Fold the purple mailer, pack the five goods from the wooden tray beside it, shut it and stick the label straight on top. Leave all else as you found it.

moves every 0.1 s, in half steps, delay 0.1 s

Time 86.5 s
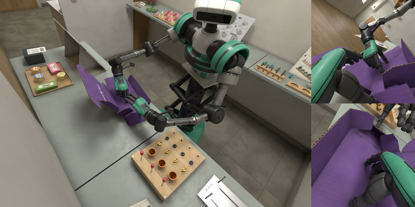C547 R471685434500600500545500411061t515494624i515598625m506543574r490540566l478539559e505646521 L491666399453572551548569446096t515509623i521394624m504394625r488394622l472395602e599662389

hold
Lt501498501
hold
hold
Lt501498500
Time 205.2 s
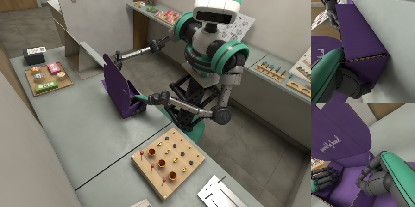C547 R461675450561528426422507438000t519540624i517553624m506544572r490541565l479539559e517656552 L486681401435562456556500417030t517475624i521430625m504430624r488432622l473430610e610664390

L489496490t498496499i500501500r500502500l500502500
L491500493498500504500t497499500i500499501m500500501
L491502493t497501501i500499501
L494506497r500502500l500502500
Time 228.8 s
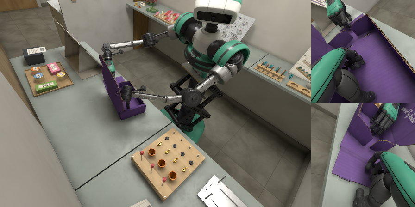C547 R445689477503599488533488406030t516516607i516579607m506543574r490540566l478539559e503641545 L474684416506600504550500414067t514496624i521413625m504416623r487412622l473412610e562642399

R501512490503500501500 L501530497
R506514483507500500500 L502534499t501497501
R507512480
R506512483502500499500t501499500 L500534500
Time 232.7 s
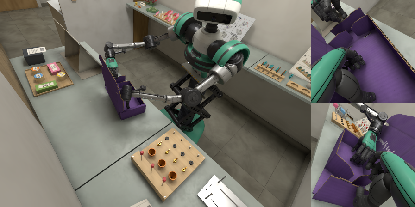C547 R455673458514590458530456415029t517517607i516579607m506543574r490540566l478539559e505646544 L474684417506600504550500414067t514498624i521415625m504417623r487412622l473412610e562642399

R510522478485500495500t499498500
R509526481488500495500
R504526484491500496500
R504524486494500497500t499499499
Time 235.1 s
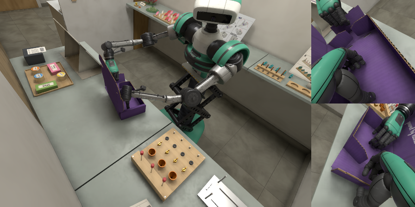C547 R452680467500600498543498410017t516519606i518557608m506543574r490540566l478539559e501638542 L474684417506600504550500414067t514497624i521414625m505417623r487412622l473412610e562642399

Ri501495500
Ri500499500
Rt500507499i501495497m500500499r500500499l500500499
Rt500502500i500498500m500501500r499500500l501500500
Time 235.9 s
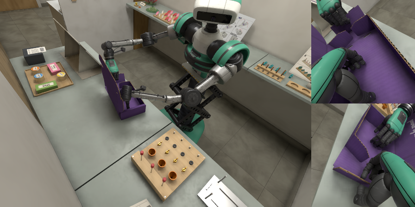C547 R452680468500600500543500410009t517524606i519551608m506544574r490540566l479539559e500638542 L474684417506600504550500414067t514497624i521414625m505417623r487412622l473412610e562642399

Rt500505500
Rt500505500
Rt500505500
Rt500505500
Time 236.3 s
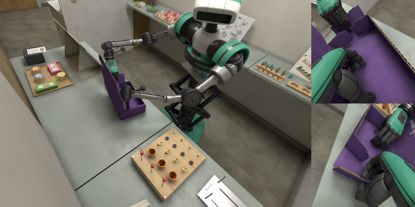C547 R452680468500600499543500410002t517530606i519551608m506543574r490540566l478539560e500638542 L474684417506600504550500414067t514497624i521414625m505417623r487412622l473412610e562642399

Rt501503499i501496498r500500499l501500499
Rt501510495i502489493m500500497r500500497l501500498
Rt502516490i504484487l501500497
Rt502518489i504483486m500500497r500500497
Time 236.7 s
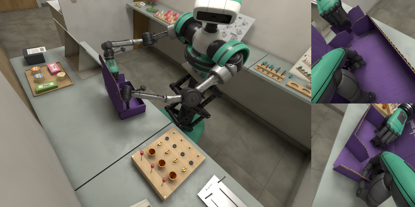C547 R452680468500600499543500410000t518534606i520550608m506543574r490540565l479539559e500638542 L474684417506600504550500414067t514497624i521414625m505417623r487412622l473412610e562642399

Rt502519488i504481485m500500497r500500497l500500497
Rm500500497r500500497
R496502500t503519488m500500497r500500497l500500498
R496496498504500502500m500500497r500500497l500501498
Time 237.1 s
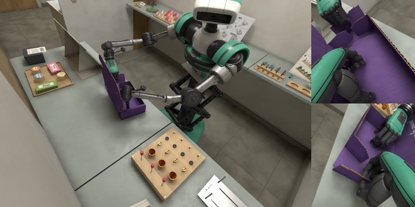C547 R452680467500600499543499410000t517535606i520550608m506544570r490540561l479540555e500638542 L474684417506600504550500414067t514497624i521414625m505417623r487412622l473412610e562642399

R498490497509500504500e494486501
R499482494512502505500m500500497r500501497l500501498
R500476493515502505500
R502470487518502508500i505481484m500500497l500501498
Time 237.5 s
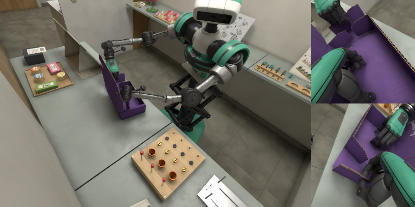C547 R452677466497600505543505410000t518536606i519550608m507545566r490541558l478541553e499636541 L474684417506600504550500414067t514497624i521414625m505417623r487412622l473412610e562642399

R506468483520500511500m500500497r499501499
R508466479522500510500
R511468475522502510500
R512470472522502510500i505481483r500502499
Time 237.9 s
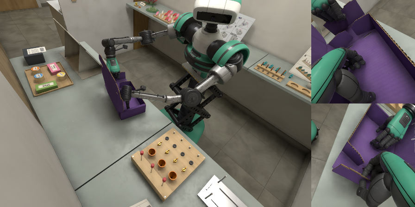C547 R454671464491598517542519411000t518536606i519550608m507545563r490541556l478542551e497633538 L474684417506600504550500414067t514497624i521414625m505417623r487412622l473412610e562642399

R511474471522500510500
R510478473519500509500
R509484476516500507500
R504490486509500504500
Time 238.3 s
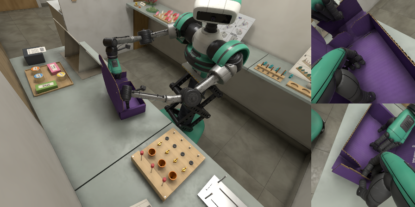C547 R457666459485594531540535415000t518536606i519550608m507545563r490543556l478542551e496629531 L474684417506600504550500414067t514497624i521414625m505417623r487412622l473412610e562642399

hold
R497494499
hold
hold
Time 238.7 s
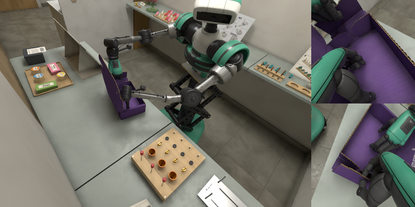C547 R458665457483592535540539417000t518536606i519550608m507545563r490543556l478542551e495628528 L474684417506600504550500414067t514497624i521414625m505417623r487412622l473412610e562642399

R492504507495500499500t502517490i504482484
R487512517488500495500t501508496i502491494
R484514524486502492500t500499500i500500501
R484514524484500493500i500501501
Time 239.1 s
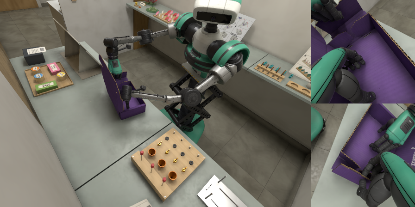C547 R457666459485594531540534415000t518536606i519550608m507545563r490543556l478542551e496629531 L474684417506600504550500414067t514497624i521414625m505417623r487412622l473412610e562642399

R486512520481500491500t500498499i500502500
R487508517477500488500t500498499i499502500
R485506518474500487500t500496500i499504500
R487508517474500487500t500492502i499512499m500500502r500498504l501498502
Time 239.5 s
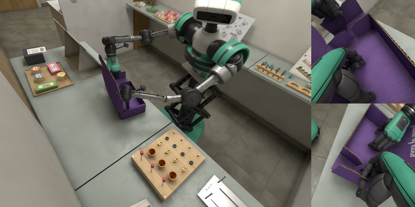C547 R455668463491598517542519411000t517533606i519552609m507545563r490543556l478542551e497632537 L474684417506600504550500414067t514497624i521414625m505417623r487412622l473412610e562642399

R487508517474500487500t499488501i498516499m500499507r500499504l501498505
R487508517474500487500t499489501i498515499m500501507r500498507l501498505
R487500517474502487500t499494500i499509499m500500506r500500504l500499502
R488492514471504487500t500500499m500500505r500500503l500500502
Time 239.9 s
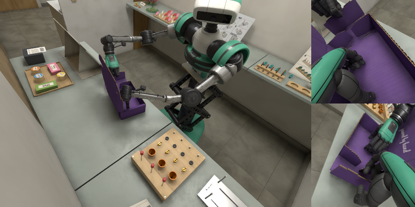C547 R453669466501600496542496410022t517520607i517570608m507544570r490541562l479539556e500636543 L474684417506600504550500414067t514497624i521414625m505417623r487412622l473412610e562642399

R488488514470504485500t500502499r500500502l500500502
R489490513471504487500r500500502
R492494507482502492500t500501500r500500502l500500502
hold
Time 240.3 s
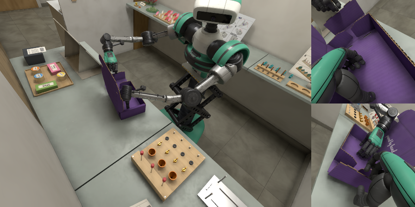C547 R452666468509597477539475411021t517522606i517572608m507544574r490541564l478539558e501638546 L474684417506600504550500414067t514497624i521414625m505417623r487412622l473412610e562642399

Rr500499501
Rr500499501l501500501
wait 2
Rt500500501i500501502m500500501
Rt501495509i499508511m499500512r500499505l500500501
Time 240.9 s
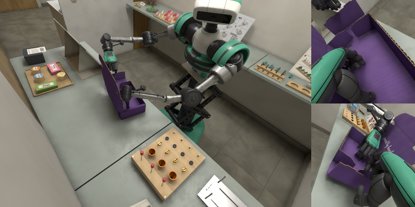C547 R451666468510596474538472412021t517522606i517572608m507544574r490540566l479539560e501639546 L474684417506600504550500414067t514497624i521414625m505417623r487412622l473412610e562642399

Rt501483516i501520517m498511533r499501524l501498514
Rt501472515i503527513m498541546r497526549l499509538
Rt501472507i504520505m498554537r497557549l493541546
Rt498484501i504509501m500544516r499557528l492564526
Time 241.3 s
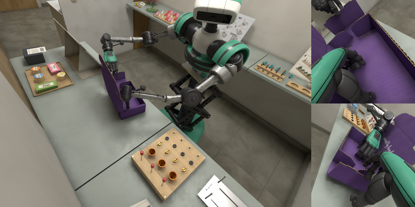C547 R451666468510596474538472412068t518500624i518598625m504568618r488551607l479541589e501639546 L474684417506600504550500414067t514497624i521414625m505417623r487412622l473412610e562642399

Rt497493499i502505499m500523501r500536506l492553504
Rm500512499r500517498l499525494
Rr500510498l501509496
hold
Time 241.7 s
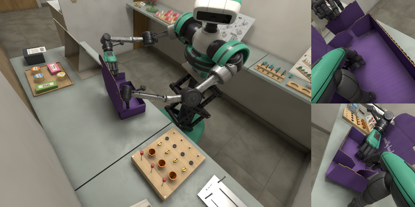C547 R451666468510596474539472412096t515488623i521605624m504604625r487603622l471601604e501639546 L474684417506600504550500414067t514497624i521414625m505417623r487412622l473412610e562642399

R496504498496502498500t500501500i500499500m500499500r500501500l500501499
R498514497482506492500r500499500e510514513
R500524493464512486500m500499500
R500530493455516482500
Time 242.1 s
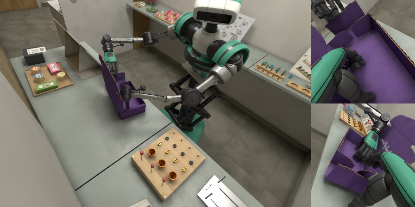C547 R452667468512593465535463414096t515489623i521604624m504604625r488605622l472603603e502640547 L474684417506600504550500414067t514497624i521414625m505417623r487412622l473412610e562642399

R501530490453516483500
R509526476459512485500
R519520461465506488500
R523508456477500493500
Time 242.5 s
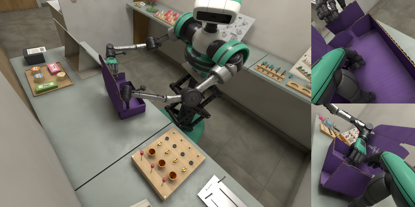C547 R454672463518576437521435427096t515489623i521604624m504604625r488605622l472603602e509650548 L474684417506600504550500414067t514497624i521414625m505417623r487412622l473412610e562642399

R520496463486494496500
R517482469492490498500
R516476472495490499500t500502501
R515476470498488497500
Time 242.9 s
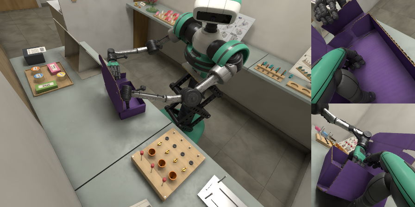C547 R459669456522568431522427435096t515487623i521604624m504604625r488605622l472603602e511653544 L474684417506600504550500414067t514497624i521414625m505417623r487412622l473412610e562642399

R517478469499486498500
R517484469500486500500t501504501
R517490469500486500500t501504501
R513494474501488497500t501504501
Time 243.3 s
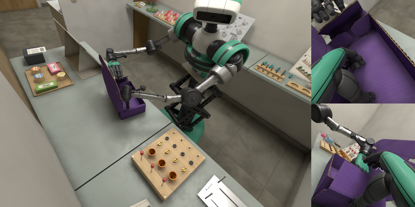C547 R463665450529568433528427438096t514488623i521604624m504604625r488605622l472603602e509652539 L474684417506600504550500414067t514497624i521414625m505417623r487412622l473412610e562642399

R510498478499490498500t501505501
R505502485500494500500
Rt502504501
hold
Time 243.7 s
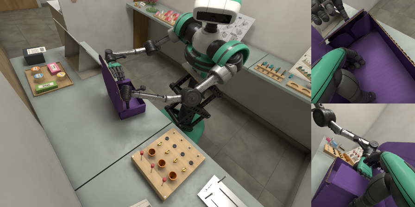C547 R465664447533568435532427440096t515490623i521604624m504604625r488605622l472603602e508651535 L474684417506600504550500414067t514497624i521414625m505417623r487412622l473412610e562642399

hold
hold
Rt502504500
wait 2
Rt502503501
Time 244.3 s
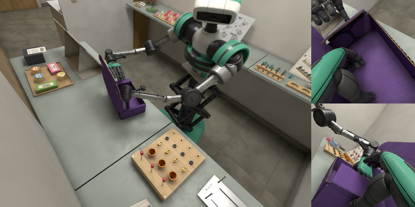C547 R465664447533568435532427440096t515492623i521604624m504604625r488605622l472603602e508651535 L474684417506600504550500414067t514497624i521414625m505417623r487412622l473412610e562642399

hold
hold
hold
hold
Rt501503501
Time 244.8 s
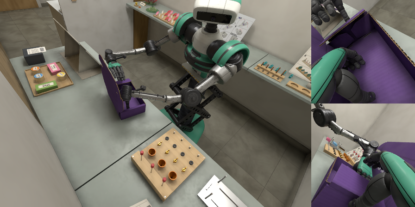C547 R465664447533568435532427440096t515492623i521604624m504604625r488605622l472603602e508651535 L474684417506600504550500414067t514497624i521414625m505417623r487412622l473412610e562642399

hold
hold
hold
Rt501502500
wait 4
Rt501502501
hold
